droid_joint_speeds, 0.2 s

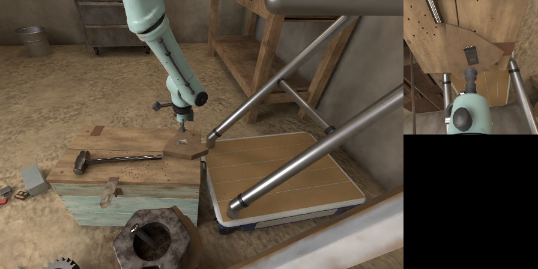R joints -29 110 1 100 2 -30 26, 484 -5 445, 0 0 -100, 0 -100 0, 40. Camera 557 619 975, -18 -73 -66, -98 19 5

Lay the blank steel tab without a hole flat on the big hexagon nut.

[0.00, 0.04, 0.00, -0.06, 0.00, 0.02, 0.00, 0.00]
